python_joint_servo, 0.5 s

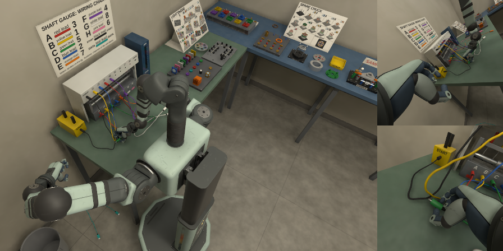R joints 106 -7 2 105 -26 38 6, 487 -43 859, -2 49 -87, 100 4 -1, 8, tips 14 25 90, 15 54 91, 5 37 62, -8 33 56. L joints 170 44 -38 118 -37 -36 -70, 394 302 1101, 5 -41 -91, -67 66 -34, 14, tips 14 -21 90, 14 -58 91, 6 -37 62, -8 -34 55. Torso joints 808. Base. Camera -255 452 2106, 31 -54 -79, -81 -59 8
right.servo_j([1.856, -0.115, 0.026, 1.830, -0.455, 0.659, 0.107])
right.gripper.move(0.008)
right.move_thumb(0.014, 0.025, 0.090)
right.move_index(0.015, 0.054, 0.091)
right.move_middle(0.005, 0.037, 0.062)
right.move_ring(-0.008, 0.033, 0.056)
left.servo_j([2.958, 0.776, -0.658, 2.068, -0.654, -0.625, -1.223])
left.gripper.move(0.014)
left.move_thumb(0.014, -0.021, 0.090)
left.move_index(0.014, -0.058, 0.091)
left.move_middle(0.006, -0.037, 0.062)
left.move_ring(-0.008, -0.034, 0.055)
torso.move(0.808)
base.move(0.000, 0.000, 0.000)

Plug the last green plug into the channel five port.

right.servo_j([1.861, -0.114, 0.025, 1.837, -0.458, 0.658, 0.105])
right.gripper.move(0.005)
right.move_thumb(0.014, 0.024, 0.090)
right.move_index(0.015, 0.050, 0.092)
left.servo_j([2.960, 0.776, -0.659, 2.069, -0.655, -0.626, -1.223])
left.gripper.move(0.013)
left.move_middle(0.006, -0.036, 0.062)
left.move_ring(-0.009, -0.034, 0.056)
